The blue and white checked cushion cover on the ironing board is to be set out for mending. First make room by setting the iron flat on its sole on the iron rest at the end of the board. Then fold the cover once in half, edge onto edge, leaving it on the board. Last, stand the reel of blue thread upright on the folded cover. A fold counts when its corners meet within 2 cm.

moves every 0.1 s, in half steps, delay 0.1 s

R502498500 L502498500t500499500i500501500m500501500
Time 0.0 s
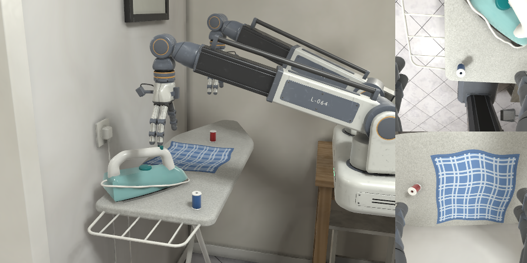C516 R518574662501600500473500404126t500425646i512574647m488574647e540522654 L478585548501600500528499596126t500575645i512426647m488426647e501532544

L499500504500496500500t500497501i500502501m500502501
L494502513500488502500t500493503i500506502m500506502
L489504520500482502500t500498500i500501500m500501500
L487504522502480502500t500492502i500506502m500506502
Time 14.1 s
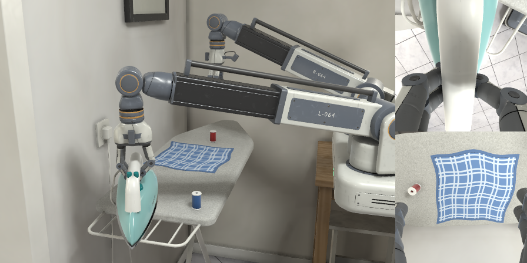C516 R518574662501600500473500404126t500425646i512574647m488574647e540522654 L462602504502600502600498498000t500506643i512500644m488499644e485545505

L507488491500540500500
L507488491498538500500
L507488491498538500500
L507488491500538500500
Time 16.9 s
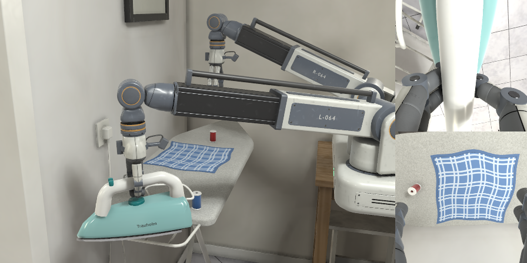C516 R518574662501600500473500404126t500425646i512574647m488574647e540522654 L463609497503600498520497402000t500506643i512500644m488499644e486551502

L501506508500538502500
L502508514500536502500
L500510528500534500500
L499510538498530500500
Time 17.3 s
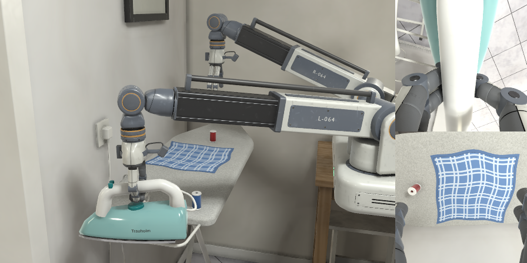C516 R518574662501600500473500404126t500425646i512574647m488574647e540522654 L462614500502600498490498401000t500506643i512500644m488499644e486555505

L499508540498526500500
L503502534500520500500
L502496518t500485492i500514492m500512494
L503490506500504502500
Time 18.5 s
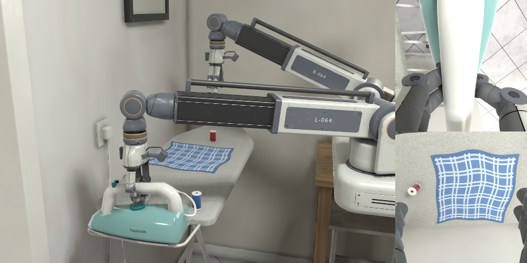C516 R518574662501600500473500404126t500425646i512574647m488574647e540522654 L462618509501600497472497404000t500506643i512500644m488499644e487558514

L507494539
L508498531
L507502521
L506506511
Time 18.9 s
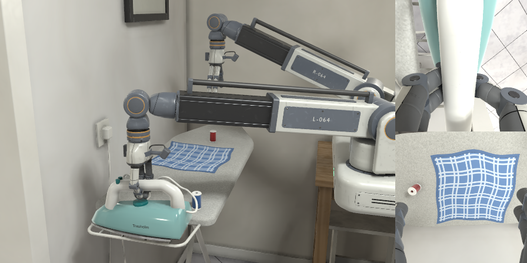C516 R518574662501600500473500404126t500425646i512574647m488574647e540522654 L463619516501600497472497404000t500506643i512500644m488499644e488560519

L503508506
L502502502
Li500513493
L502496500
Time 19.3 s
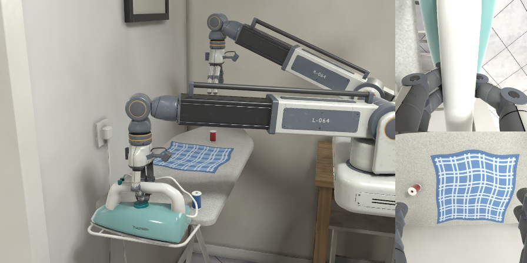C516 R518574662501600500473500404126t500425646i512574647m488574647e540522654 L464621517501600497472497404000t500506643i512500644m488500644e488561520

L502496500
L502504500t500488494i500510495m500509496
Lt500496499i500503499m500503499
Lt500501500i500499500m500499500
Lt500503500i500498500m500498500
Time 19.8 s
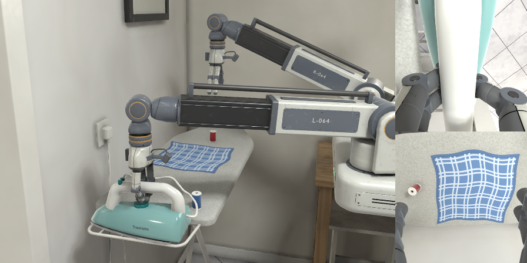C516 R518574662501600500473500404126t500425646i512574647m488574647e540522654 L463622518501600497472497404000t500506643i512499644m488499644e488562520

Lt500504500i500497500m500497500
Lt500505500i500496500m500496500
Lt500514501i500485501m500484501
L502496500t500522502i500475502m500481502
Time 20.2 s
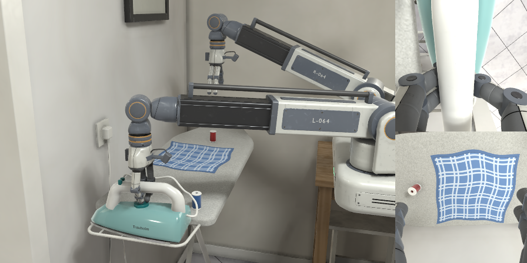C516 R518574662501600500473500404126t500425646i512574647m488574647e540522654 L463622518501600497472497404000t500509643i512496644m488497644e488562520

Lt500518502i500479502m500479502
Li500485501m500484501
hold
Lt500502500i500496500
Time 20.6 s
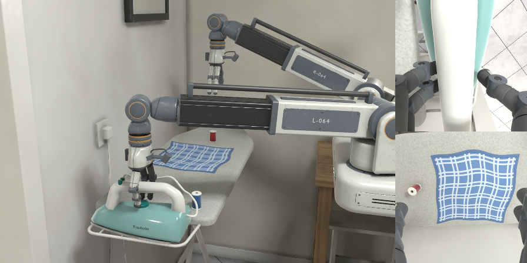C516 R518574662501600500473500404126t500425646i512574647m488574647e540522654 L463622518501600497472497404039t500530645i512473646m488474646e488562520

hold
Lm500499500
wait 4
L502498500
hold
hold
hold
R499508504500510500500t500502501i500499501m500499501 L502480500t500501500i500499500m500498500
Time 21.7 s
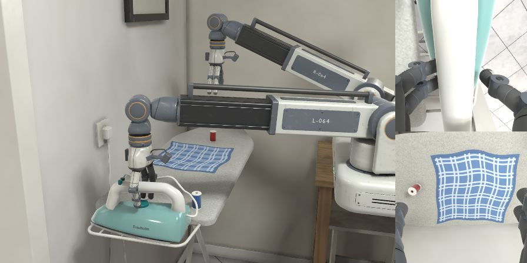C516 R518574662501600500473500404126t500425646i512574647m488574647e540522654 L463622518501600497472497404044t500531645i512470646m488471646e488562520

R495518509500520500500t500506503i500495502m500495502 L502460498t500503500i500497500m500497500
R494526513500526500500t500503501i500498501m500498501 L502436500
R492528515500530502500t500508503i500494502m500494502 L502420500t500504500i500496500m500496500
R492530515500532502500t500499498i500500499m500500499 L503412504
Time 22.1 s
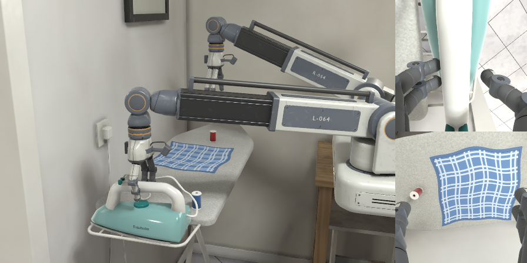C516 R517578664501600500462500407125t500429647i512571648m488571648e539525655 L463615517501600497472497404048t500533645i512468646m488468646e488556520

R492528515500532500500t500500498i500498499m500498499 L503414510500498500500t500504500i500496500m500496500
R492530515500530500500i500500498m500500498 L508432531500488500500
R490530515500530500500t500502499i500498499m500498499 L513456555500476500500t500503500i500496500m500496500
R490530515500530502500t500504499i500497499m500497499 L516478577502468500500
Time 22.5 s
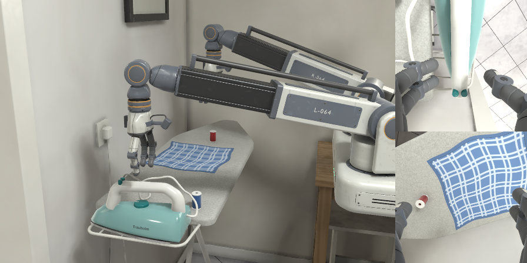C516 R514585667501600500440500420121t500430646i512568647m488568647e536532659 L464598522501600497478497403056t500537645i512464646m488464646e488541525

R492530515500530502500t500504500i500496500m500496500 L518494590502464502500t500503500i500497500m500497500
R492528513500532500500t500504500i500496500m500496500 L521504596500464502500t500502500
R492528513500532500500t500503500i500496500m500496500 L521510598500464500500
R492530515500530500500i500496500m500496500 L519516596502462500500
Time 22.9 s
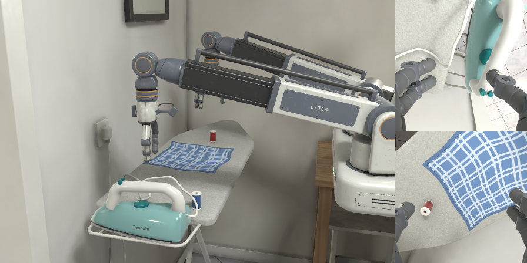C516 R512592670501600499423500436112t500435646i512564647m488564647e534537661 L468597541501600497503497400061t500540645i512462646m488462646e492541542

R492530515500530500500t500506500i500496500m500496500 L519520594502462502500
R490528513500532500500t500503500i500496500m500496500 L521524594502462502500
R490528513500532502500t500506500i500496500m500496500 L521526596502464502500
R492530515500530502500t500502500i500496500m500496500 L521526596502464502500
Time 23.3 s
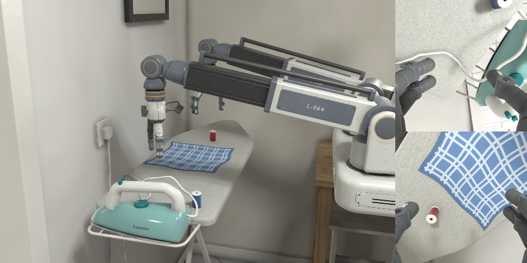C516 R510598673501600499412500453103t500440646i512560647m488560647e532542663 L471601559501600498528498404061t500540645i512461646m488461646e494545554

R492530515500530500500t500505500i500496500m500496500 L519526596502462502500
R490528513502530500500t500507500i500496500m500496500 L519526596502462502500
R492528513502530500500t500506500i500496500m500496500 L521528596502462502500
R492528513500530502500t500506500i500496500m500496500 L521528594500462502500
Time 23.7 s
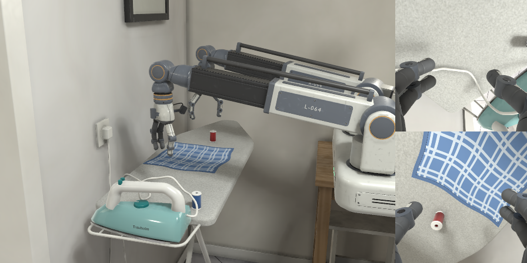C516 R507606677501600500403501477091t500446646i512555647m488555647e529549667 L475608582501600499555499417061t500540645i512461646m488461646e498551575

R492528515500532502500i500496500m500496500 L519526594500462500500
R492530513500532500500t500505500i500495500m500495500 L519526596502462500500
R490530513500530500500i500495500m500495500 L519528596502462502500
R490530513500530500500t500500499i500495500m500495500 L521526594502462502500
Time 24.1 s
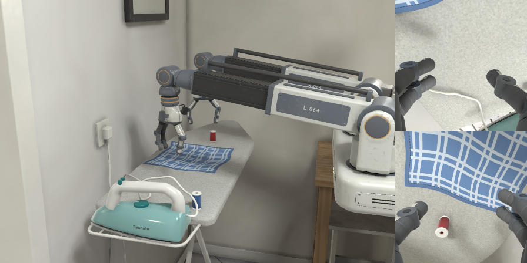C516 R505612680500600500400500497083t500451646i512551647m488551647e528553669 L479614600501600499574498433061t500540645i512461646m488461646e500555588

R492528515500530500500t500504500i500495500m500495500 L521526594502464502500
R492528513500530502500t500501500i500495500m500495500 L518524588502466502500
R492528513500530502500t500506500i500495500m500495500 L517522578502470502500
R491524511500526500500t500502500i500495500m500495500 L514516557502476502500
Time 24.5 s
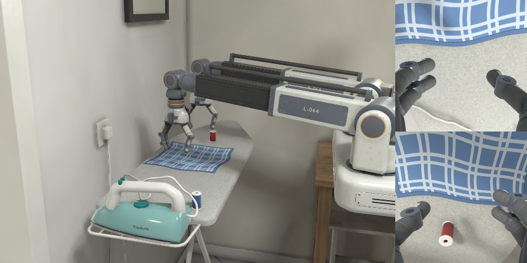C516 R503620683500600500402500522073t500454646i512544647m488544647e525560673 L483621622500600500590500457061t500540645i512461646m488461646e503561609

R493518509500520500500t500502500i500496500m500496500 L509510537500484500500
R499508504500512500500t500501500i500499500m500499500 L504502518500492500500
R500500500t500508499i500495499m500495499 L503498506
R502496498t500502500i500499500m500499500
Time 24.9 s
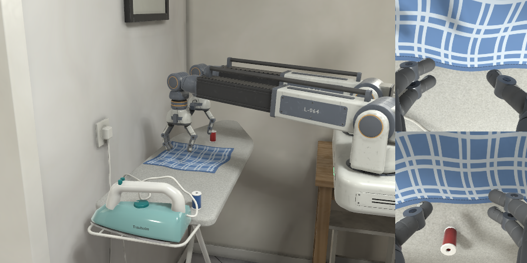C516 R501624685500600500406500534067t500456646i512540647m488540647e524563674 L484623629500600499594500466061t500540645i512461646m488461646e504563614

Rt500507499i500493499m500493499
Rt500499500i500501500m500501500
hold
R502496498
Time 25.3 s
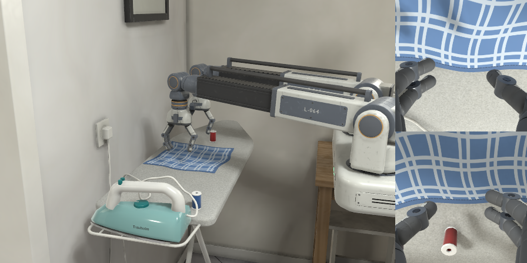C516 R501623685500600500406500534060t500461645i512538646m488538646e524563674 L484623629500600500594500466061t500540645i512461646m488461646e504563614

R502494498
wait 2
R502496498
hold
R502506498 L502508498
R499526496502500502500 L500526502502500502500
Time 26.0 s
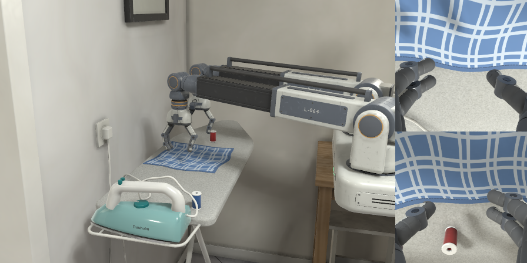C516 R501623685500600500406500534062t500460645i512539646m488539646e524562674 L484623629500600500594500466061t500540645i512461646m488461646e504563614

R497544496 L501542506
R497552494501500504500 L501552508500500502500
R497548496 L501548506500500502500
R500536498 L502538502
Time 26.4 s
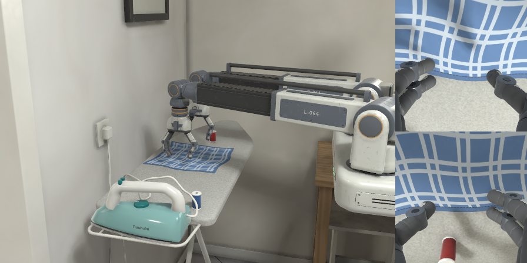C516 R500633684499600500406499534062t500460645i512539646m488539646e524572673 L484633631499600500594501466061t500540645i512461646m488461646e504572615

R500528498 L502528500
R502522498 L502524500
R502516498 L500516500
L500508498
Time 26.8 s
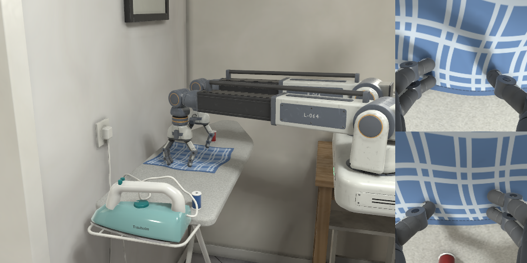C516 R500639684498600500406498534062t500460645i512539646m488539646e524576673 L484639631499600500594501466061t500540645i512461646m488461646e504576615

Rt500499501 L500508498500500502500
R500504500
Li500499501m500499501
Rt500502500i500498500m500498500 Lt500497500i500502500m500502500
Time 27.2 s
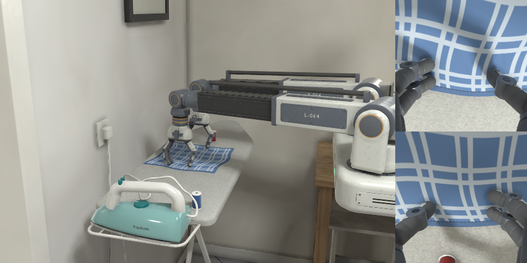C516 R500639684499600500406499534061t500461645i512539646m488539646e524576673 L484639631498600500594502466062t500540645i512461646m488461646e504576615

R500506500502500502500t500506500i500496500m500496500 L500506500t500493500i500505500m500505500
Rt500511499i500492500m500492500 Lt500488499i500509499m500509499
Rt500516498i500488499m500488499 Lt500483498i500513499m500513499
Rt500517497i500489498m500488498 Lt500483497i500512498m500512498
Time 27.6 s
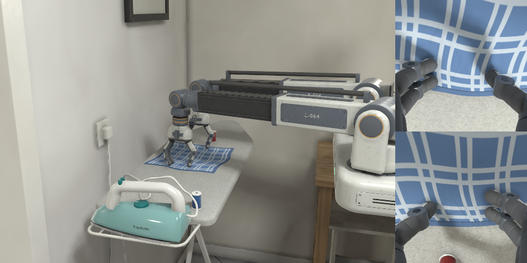C516 R501639684499600501406499534054t500463645i512534646m488535646e524576673 L484639631498600500594502466053t500535645i512466646m488466646e504576615

Rt500516497i500490498m500489498 L498504498t500487498i500511499m500511499
Rt500511498i500493499m500491499
Rt500505500i500497500m500494500 Lt500498500i500506500m500505500
R504502497500500502500t500501501i500499501 L504502497500500500500t500500501
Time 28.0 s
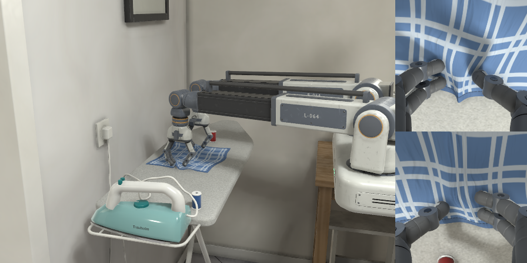C516 R500639684498600501406498534029t500478643i512523644m488527645e524576672 L484639631497600501594503466030t500522643i512474645m488476645e505576615

Rt500499501i500501501m500497501 Lt500504502i500501501m500499501
Rt500499501i500501501 Lt500505502i500500501m500498501
Rt500496502i500502501m500498501 Lt500507502i500499501m500497501
Rt500497502m500501501 Lt500502502m500499501
Rt500501501i500498500m500498500 Lt500498500i500502500m500502500
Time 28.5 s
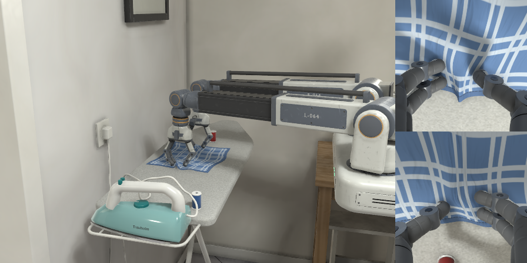C516 R500639684497600501406497534030t500478644i512524646m488527646e524576672 L484639631497600501594503466031t500523644i512473646m488475646e505576615

Rt500505499i500494499m500495499 Lt500494499i500506499m500505499
Rt500510497i500491498m500491498 L502504498500500502500t500488497i500511498m500510498
R502504500500500502500t500512497i500490498m500489498 Lm500510498
Rt500511497m500488498 Lt500489497i500511498m500509498
R502502500t500509497i500494498m500489498 Lt500491497i500510498m500507498
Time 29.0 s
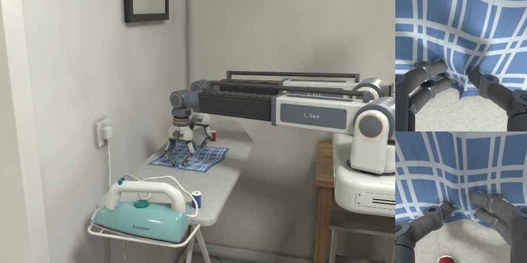C516 R500640684497600501406496534019t500484643i512516644m488524645e525576672 L484639631496600501594504466018t500515643i512479645m488482644e506577614

Rt500506498i500495499m500490498 Lt500493498m500506499
Rt500505498i500495499m500491498 Lt500493498i500508499m500505500
Rt500504499m500492499 L499500496500500502500
R504500499500502502500t500504499i500497500m500492499 Lt500493498i500507499m500504500
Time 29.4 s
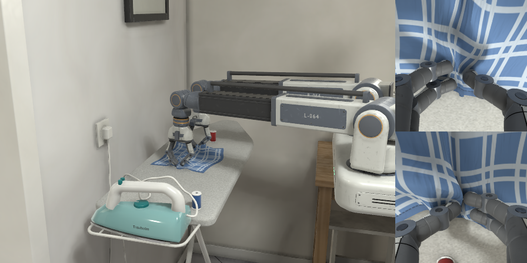C516 R500640684496600502406496533005t500492641i512510643m488517644e525577672 L484639631496600502594504466007t500510642i512484644m488489644e506577614

Rt500505499i500497500 Li500508498m500504499
R504502499500500502500i500496499m500491498 L502502498500500502500t500492497m500505499
R504502499500500502500t500506498i500495499 L502502498501500504500i500508498
R504502499501500504500m500491498 L501500496501500504500t500492497
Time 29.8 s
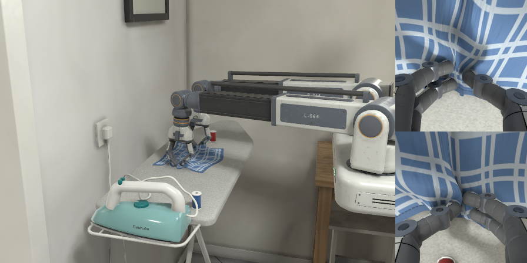C516 R500640684494600502406494534004t500492642i512510644m488517645e526577671 L484639631494600502594506466005t500510642i512486645m488490644e507577614

R504502499503500504500t500506498m500490498 L502502498501500506500t500491497i500508498m500505498
R504502499503500504500t500507498 L502502498m500506498
Ri500494498m500490497 Li500509497
Rm500489497
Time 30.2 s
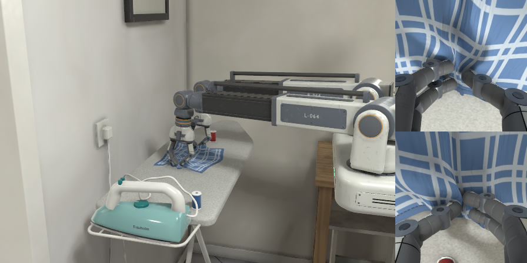C516 R500639684491600504406490533003t500493642i512510644m488517646e528577671 L484639631491600503594509466004t500509643i512486645m488489644e509577613

Rt500507497i500493498 Lt500491496m500507498
hold
R502494502t500508497 L500494498502500502500
R500478502500500502500 L498478498
R498458502501502504500i500493497m500489496 L496458501501500504500i500509497
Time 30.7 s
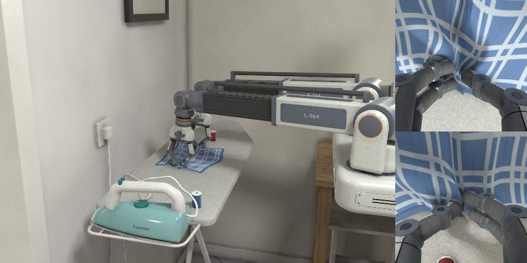C516 R500638684490599504406490533001t500493643i512509645m488513645e529575671 L484637631491599504594510467000t500505641i512490644m488491644e509575613

R498440502501502504500t500509496i500492497 L496440501501500506500t500494498i500506499m500506498
R496432503503500506500 L496432501503500506500t500494498i500505499
R496428501503500506500 L496428501503500506500t500493498i500505499
R494428501503500506500t500509496 L494430501503500506500t500493497i500506498m500507497
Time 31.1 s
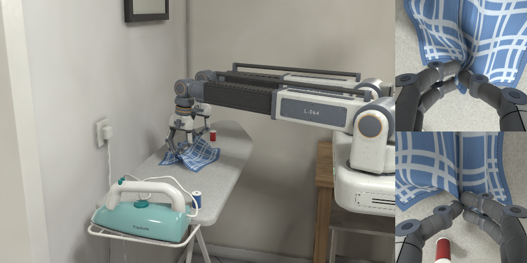C516 R499625685487599505407486534000t500493643i512508644m488508644e530565670 L482624632487599505593514467000t500505642i512491644m488491645e510565613

R490430503503500506500m500495499 L492432501503500508500t500492497m500508497
R485434506503500508500 L484434504503500510500i500507498
R477436509504500512500i500492498 L475436509504500512500
R466446515506500515500t500510495i500492497m500495498 L464446515504500516500t500492496m500509497
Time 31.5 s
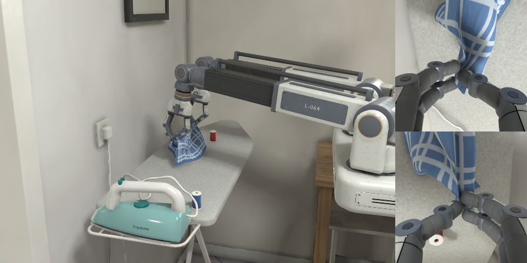C516 R495611686481598507408480533000t500494643i512508645m488508644e529554671 L478611633480598507592521467000t500505643i512491645m488491645e510554613

R452458519507500521500 L450458519507500521500i500508497
R442472522509500523500i500491497m500495498 L442472522509500523500t500491496
R439482524509500523500 L440482522509500523500m500510496
R446490521509500521500 L448488519507502521500
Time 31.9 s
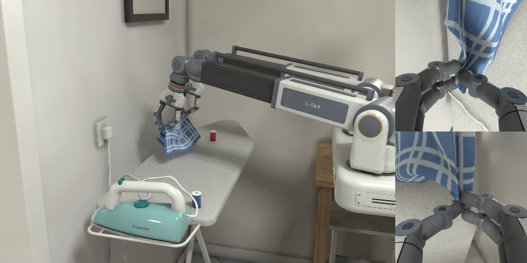C516 R483605691466593512412464532000t500493643i512508645m488507644e526551672 L466605638466593512588536469000t500505643i512491645m488491646e507551615

R460492515506500517500 L462492515506502517500
R479494509503500510500t500511495m500495498 L477494507506500511500
R492496503 Li500509497
R500496500500500502500
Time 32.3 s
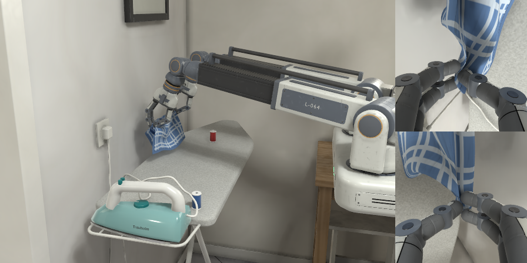C516 R476604694459590515415457531000t500494644i512508646m488507644e524552673 L460604641458589516584545470000t500505643i512491645m488491646e505552615

hold
Rm500494498 Lt500490495
Ri500490496
hold
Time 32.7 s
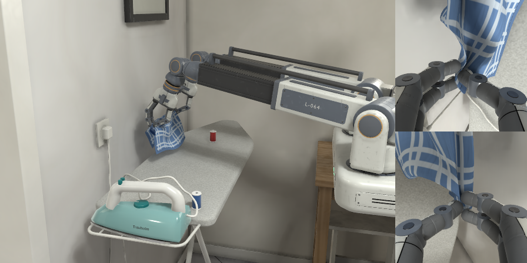C516 R476604694459590515416456531000t500494644i512508646m488507644e524552673 L460604641458589516584545470000t500505643i512492646m488491646e505552615

hold
hold
hold
hold
